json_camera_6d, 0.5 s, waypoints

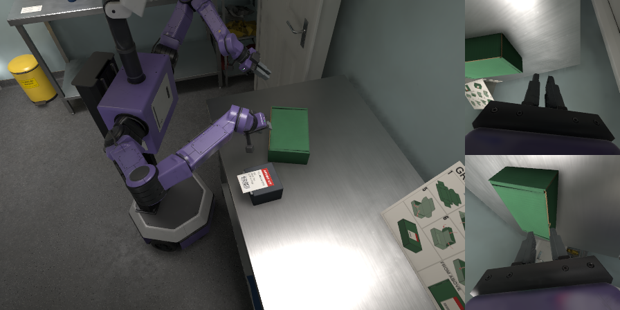R 118 -101 1128, 49 5 87, -84 27 46, 30. L 146 -345 1302, 78 46 43, 32 -88 36, 16. Base. Camera 1891, -2 -61 -80
{"right": {"position": [0.118, -0.101, 1.128], "rotation": [0.212, 0.961, -0.177, -0.843, 0.271, 0.465], "gripper": 0.030}, "left": {"position": [0.146, -0.345, 1.302], "rotation": [-0.546, 0.141, 0.826, 0.317, -0.877, 0.360], "gripper": 0.016}, "base": [0.000, 0.000, 0.000]}

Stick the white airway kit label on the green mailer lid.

{"right": {"position": [0.013, 0.041, 1.013], "rotation": [0.526, 0.770, -0.360, -0.380, 0.592, 0.710], "gripper": 0.030}, "left": {"position": [0.147, -0.345, 1.304], "rotation": [-0.547, 0.142, 0.825, 0.316, -0.877, 0.361], "gripper": 0.016}, "base": [0.000, 0.000, 0.000]}
